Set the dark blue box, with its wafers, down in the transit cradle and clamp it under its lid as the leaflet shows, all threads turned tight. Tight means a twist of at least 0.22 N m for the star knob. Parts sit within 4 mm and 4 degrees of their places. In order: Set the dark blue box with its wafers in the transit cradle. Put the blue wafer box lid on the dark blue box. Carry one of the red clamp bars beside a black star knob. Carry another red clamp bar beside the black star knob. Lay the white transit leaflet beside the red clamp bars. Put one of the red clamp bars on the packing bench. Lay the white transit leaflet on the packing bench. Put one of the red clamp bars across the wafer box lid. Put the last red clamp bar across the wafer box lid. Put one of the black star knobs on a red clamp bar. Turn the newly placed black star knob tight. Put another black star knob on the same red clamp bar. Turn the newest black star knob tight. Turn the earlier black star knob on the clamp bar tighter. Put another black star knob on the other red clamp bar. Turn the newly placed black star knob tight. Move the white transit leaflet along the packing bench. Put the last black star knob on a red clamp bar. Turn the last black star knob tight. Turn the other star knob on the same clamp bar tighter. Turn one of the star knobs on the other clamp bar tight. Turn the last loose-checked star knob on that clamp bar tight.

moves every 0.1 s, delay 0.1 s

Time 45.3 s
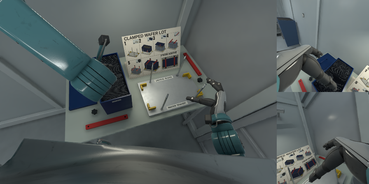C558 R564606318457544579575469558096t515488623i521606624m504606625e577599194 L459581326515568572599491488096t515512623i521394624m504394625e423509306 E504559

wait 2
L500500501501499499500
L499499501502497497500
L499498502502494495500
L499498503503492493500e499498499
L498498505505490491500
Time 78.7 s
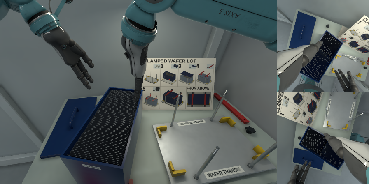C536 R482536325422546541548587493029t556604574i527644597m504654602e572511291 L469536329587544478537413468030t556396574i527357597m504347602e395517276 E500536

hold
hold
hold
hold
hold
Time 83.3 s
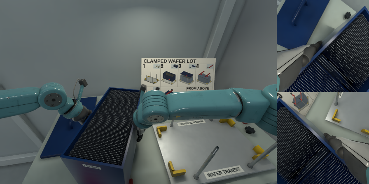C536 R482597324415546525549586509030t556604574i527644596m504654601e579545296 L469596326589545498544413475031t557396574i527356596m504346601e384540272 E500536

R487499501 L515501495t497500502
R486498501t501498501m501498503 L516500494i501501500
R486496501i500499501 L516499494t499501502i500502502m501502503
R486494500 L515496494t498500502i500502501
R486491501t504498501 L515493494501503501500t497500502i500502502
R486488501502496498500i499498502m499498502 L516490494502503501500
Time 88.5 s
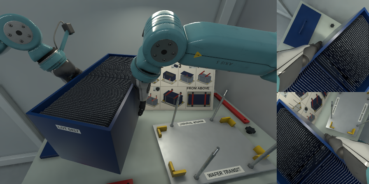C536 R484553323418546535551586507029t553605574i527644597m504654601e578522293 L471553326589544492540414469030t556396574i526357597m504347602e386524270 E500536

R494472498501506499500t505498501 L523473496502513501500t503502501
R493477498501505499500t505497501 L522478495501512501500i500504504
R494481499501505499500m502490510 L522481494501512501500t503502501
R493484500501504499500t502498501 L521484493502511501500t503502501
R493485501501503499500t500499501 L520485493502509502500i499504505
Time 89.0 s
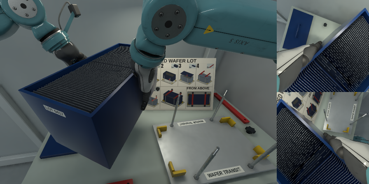C536 R487544322424546547552586499030t558603574i526643597m503653602e577515291 L475544327588544479534414463030t555396574i527357596m504346601e393521275 E500536

R492487501501502499500t501499502i501496505m503491510 L519487492501508502500t503502501
R492489500501501499500t500499502 L519489492501508501500
R491491501 L518491491t504503501
Ri501497504m502492508 L516492490502505501500m498508508
Ri501497503 Lt505503501
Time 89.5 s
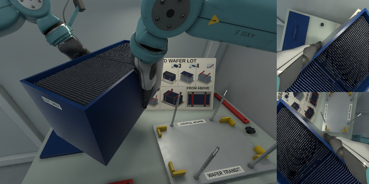C536 R489541322427546551551586496029t555604575i527643597m505653602e577512290 L477541328586544474532414461030t554396574i527356597m505346601e397520278 E500536

Lt507503501i499504504
Rt504498501i500496504m501491508
Ri500497503m501491508 Lt505503501m498508509
L515494490t502502500
Ri500498502 Lt502501500
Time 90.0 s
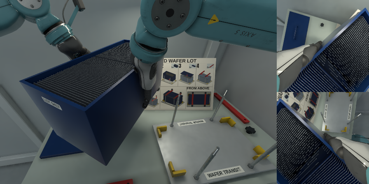C536 R489542322428546551552586495029t556604575i527643598m505652603e577512290 L477541328586544474532414461031t556397574i527356596m505346601e396520278 E500536

Rt503498500i500498501m500491508 Li498504505m497509509
Ri500498501 Lt505502500m497508508
R489492502502498499500i500498501 L515493490501505501500t501501500
R490491501502500500500t503498500i500498500m500491509 L514492491501506501500t499500500m498509509
R490489500501501500500 L514490491502508501500i499503504
R490489500501502499500t504498500i500499499 L514489491502509501500
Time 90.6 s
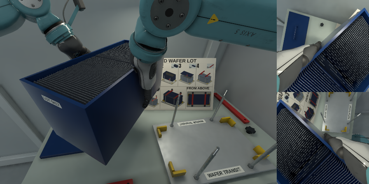C536 R489541322429546553551586495029t554604574i527643597m505653602e576511289 L477541328585544472531414460029t552395573i526356597m504346601e397520278 E500536

R490488501501503499500i500497501m500491510 L513488492502509501500
R489488501501504499500t505498501i500500498m499491510 L513487492501510501500t501500501i500504504
R489487501501504499500t505498501i500501498m499491509 L513486492501511501500t502501501m499509509
R490487501501504499500i500502498 L514486492502511501500t500500501m500509509
R490487501501504499500i500500501m499491510 L513486492502510501500i501503503
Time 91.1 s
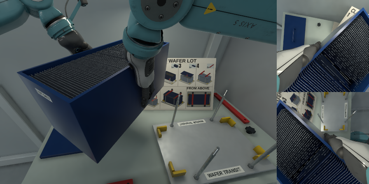C536 R488538321434545560550586490030t555604574i527643594m505654601e573508288 L477538329582543463527413458028t551394574i526356597m503347602e402519281 E500536

R491488502501504499500i500501501 L513487491502510501500i501504504
R491489502500503499500i500500502m499490511 L513488491502509501500
R491490502500503498500i499499503m499492509 L513489491502508501500t500501500i501504504m501509509
R491490503500502499500 L512489491502508501500t500501501i502504504
R492491503500501499500 L512489490t502502501m502508509
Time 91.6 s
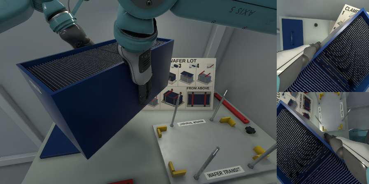C536 R487535321441546566549586485031t555604574i527645595m505655601e569505287 L477535329578543455522413455027t549394574i526357597m503347602e406518283 E500536

R493492503500500499500m498491509 L512490490503506501500t503501501
Ri500498502
Lt502501500m500507508
Ri500498502m498490510 Li500504504
Ri500498503m498489511 Lm501508508
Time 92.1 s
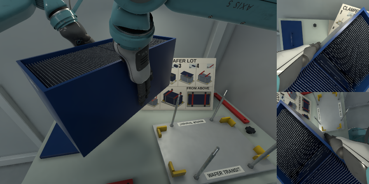C536 R487534321442545568549586484030t555604574i527644596m505654601e569504287 L477534329577544453522414455027t549394574i527357597m504347602e407518284 E500536

L512493489
Ri500497503m498489511
R492494504m498488511 Lm500507507
L512493488i499503504m500507506
hold
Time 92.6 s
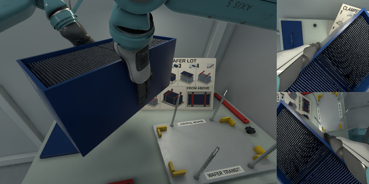C536 R487534321442546568549586484030t555604574i527644596m504654601e569504287 L477534329577544453522414454027t548394574i527357597m505347602e407518283 E500536

Rt503499500i499497503 Li499504504m500508507
R493494505m499488511 L513493489i499504504
Rt502499500i500497504m499488512
Ri500498503m499487512
Rt501499501i501497504 Lm501507508
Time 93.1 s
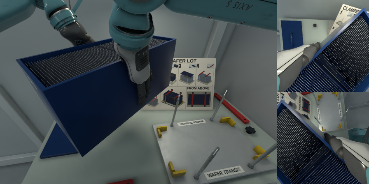C536 R487534321442546568549586484029t554605574i526644597m504653602e569504287 L477534329577544453522414454027t548394574i527357597m504347601e407518283 E500536

Rt500499501 Lt503501501
Rt500500501m500487512 Lm501508508
Rm500487513 B500500498
Lm501508508 B501500495
Rt502498500 Lm501509509 B501500492
Rt501498500m502488512 Lm501509510 B501501490
Rt503498501 B502501489
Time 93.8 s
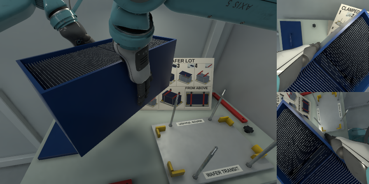C536 R487534321442546567549586484028t552605574i527643597m503653602e569504287 L477534329577544453522414454028t549394574i527357597m504346601e407518284 E500536

B502501487
B502500485
Rt503498500m500488511 B502500484
B503501484
Rt502499500 B503501483
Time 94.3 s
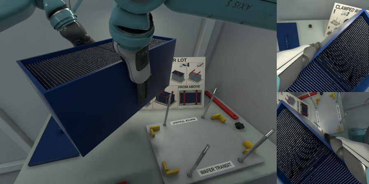C536 R487534321442546567549586484028t552605574i528643597m504653602e569504287 L477534329577544453522414454028t548394574i527357597m504346602e407518284 E500536

Ri499497503 Lm500509509 B502501483
B502501484
Rt502499500 B502501486
Rt501500500i499497503 B502500487
Rt500500501 B502500489
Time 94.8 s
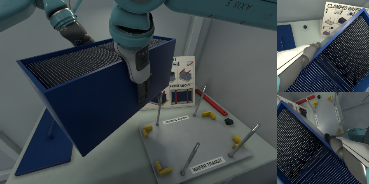C536 R487534321442546567549586484028t551605574i527643597m504653602e569504287 L477534329577544453522414454028t548394574i527357597m504346602e407518284 E500536

Rt500500501i499497503m500489511 Li500504505 B501501491
Ri499497503m501489511 Lm501510509 B501501493
Rt500499500
Rt499500500i500497504 Lm501510510 B500500499
Rt501499500i500496504m502489511 Li499504504m501510510 B500500499
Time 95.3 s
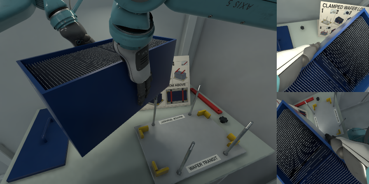C536 R487534321442546567549586484027t549606574i526643597m503653602e569504287 L477535329577544453522414454028t548394574i527356597m504347601e407518283 E500536

Ri500497504 Lt502501500i499503504m501511511 B500500497
Rt502499501 Lm500510510 B501500496
Rm502489511 B501500494
B501500492
Ri499497503 B501500491
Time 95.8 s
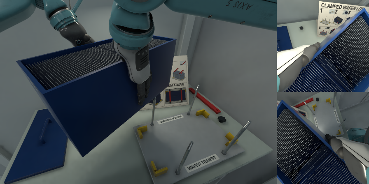C536 R487534321442546567549586484027t549606574i527644597m504653602e569504287 L477535329577544453522414454028t547394574i527356597m505347602e406518283 E500536

B501501490
Rm502489510 Lt504502501m500510511 B502501489
Lt503501501 B502501487
Lt504501501 B502500486
Lt503501500i500503503m500509510 B502500485
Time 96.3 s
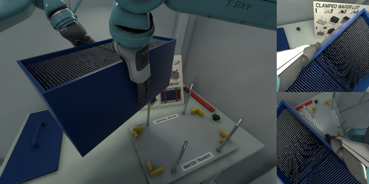C536 R487534321442546567549586484027t549606574i527643597m504653602e569504287 L477535329577544453522414454028t547394574i527356597m505346602e407518283 E500536

Li500504503m500511510 B502501484
Lt503501500i500503502m501512511 B502501483
Lt503501500m500513512 B503501483
Lm500509509 B503501483
Li500502501 B503501483
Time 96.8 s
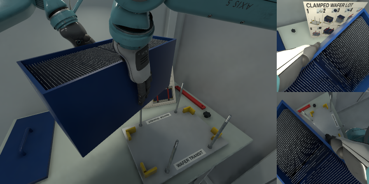C536 R487534321442546567549586484027t549606574i527644597m504653602e569504287 L477535329577544454522414454027t549394574i527357598m504347603e407518284 E500536

Li500502501 B502501483
Li500502501m500509508 B502501483
Rm502489511 Li500501500 B502501483
Ri500497504 Lt502501501i500501498 B503500484
Li500500497 B503500485
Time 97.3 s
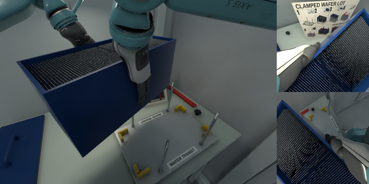C536 R487534321442546567549586484027t549606574i527644597m504653602e568504287 L477535329577544454522414454027t548394574i527357598m504347602e406518283 E500536

Li500499497m500510510 B502501485
Li500501498 B501501486
Ri499496504 Lt503501501i500502502 B502501488
L512493488502504501500i500502503 B502500489
Ri499496503 Lt503502501i500500502m501511511 B502500490
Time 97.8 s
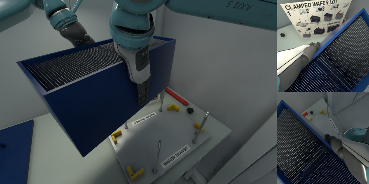C536 R487534321442546567549586484027t549606574i527643597m505653602e569504287 L477534329577544453521414454027t549394574i527357595m504346601e407518284 E500536

Ri500497503 Li500500502 B501500491
Li500501502 B501501493
Ri499497503 Lt504502501m500511511 B500501495
Ri499497503m501490511 Li500501502 B500500496
Lt504501500i499502503m499511512
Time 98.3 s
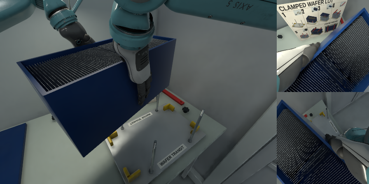C536 R487534321442546567549586484027t549606574i527643597m505653602e569504287 L477534329577544453521414455028t548394574i527356596m505346601e407518283 E500536

Ri499496504 Lt503501500
Rm501490510 B501500498
Ri499496505 B501501495
Ri499496505m501491509 L513493489 B501501493
B501500491
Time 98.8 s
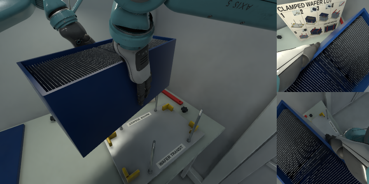C536 R487534321442546567549586484027t549606574i527643597m505654602e569504287 L477534329577544453522414454028t548394574i527356596m505346602e407518284 E500536

Ri499497504 Lm499512511 B502500488
Lt503501501 B502501486
Rt502499501m501491509 Lm499511510 B502501485
B502501485
Ri500496504 Li500502503 B502501484
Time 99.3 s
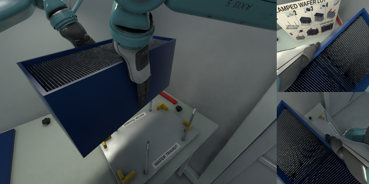C536 R487534321442546567549586484028t549606574i526644597m504654602e569504287 L477535329577544453522414454028t548394574i526356596m504347602e407518284 E500536

Rt503498500m501490509 Lt503502500 B503501483
Li501502502 B503500483
Ri500496503m501489509 Lt504502500i501503503 B502500484
Rt503499501 Lt504501501i500506506 B502501486
Rt504499501 Lt504501501i500502502m499510510 B502501487
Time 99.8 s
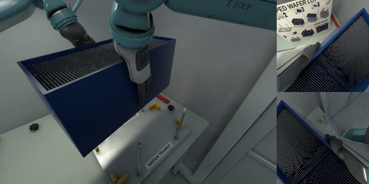C536 R487534321442546567549586484028t548606574i527643597m505653601e569504287 L477535329577544453522414454027t547394574i527357597m505347602e406518283 E500536

Rt502499501i499496505m500491509 Lt502501500i500501501 B502501488
Ri499496504m500492509 Lt502501500i501501500 B501500490
Rt501499500i499496505 Li501501500m499509509 B501500492
Rm500491510 Lt503501500i501501500 B501500495
Rt502499500m500489511 Li501501499 B501500497
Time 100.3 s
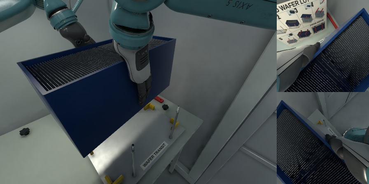C536 R487534321442546567549586484028t548606574i527644596m505654601e569504287 L477535329577544453522414454027t548394574i527357598m504347603e407518284 E500536

Rm500488512 Li501501499m499509509
Rt504499501m500489511 Li501502499 B500500497
Rt503499501m500489511 Li501501498m499508509 B500501493
Rt504499501 Li500503500 B501501489
Li500501499 B502501487
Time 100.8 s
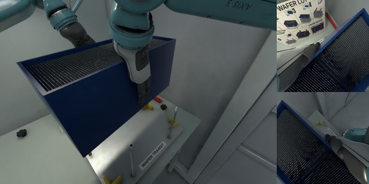C536 R487534321442546567549586484027t548606574i526643597m504653602e569504287 L477534329577544453522414454027t548394574i527357596m504346602e407518284 E500536

Li500500499m499508508 B503500485
Rt502499500 Li500501500m499509509 B503500484
Rt502499500 Li500501501 B502501485
Rt503498500 Lm499509509 B502501486
Ri500497504 Li499500502 B502501488
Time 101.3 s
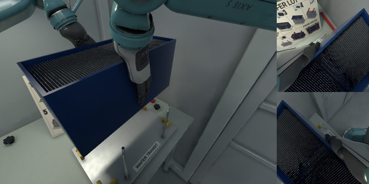C536 R487534321442546567549586484027t549606574i526643597m504653602e569504287 L477534329577544453521414455027t548394574i527357594m505346601e407518284 E500536

Rt503499500 Lm499510509 B501500491
Rt503499501 Li499501503m499510510 B500500494
Lt502501501
Rm500490511 Lm499510510
Rt502499500 Li500503504
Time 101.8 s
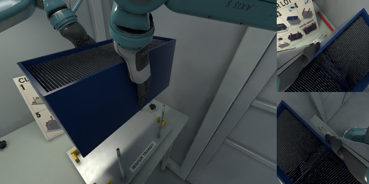C536 R487534321442546567549586484027t549606574i527644597m504653602e569504287 L477534329577544453521414454028t548394574i527356596m504346601e406518284 E500536

Li500502503
Rm500491509 Lt503501501i500502503
Rm500490510 Li500502503m499510510
Ri500497503 Lt503502501
Rm500491509 Lt503502501
Rt503499501 Lt504502501m500510510
Rt504499501
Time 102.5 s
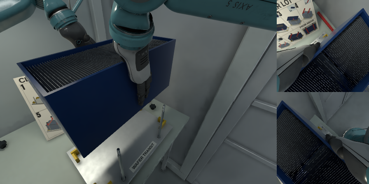C536 R487534321442546567549586484027t547606574i527644597m504654602e569504287 L477534329577544453522414454028t547394574i526356596m504346602e407518283 E500536

Rt502499501m500490510 Lt504502500
Rt502499500 Li500502503m500510511
Rt502498500
Lt503501500i500502502
Rt503499501 Lt504501501i500502503m499509509
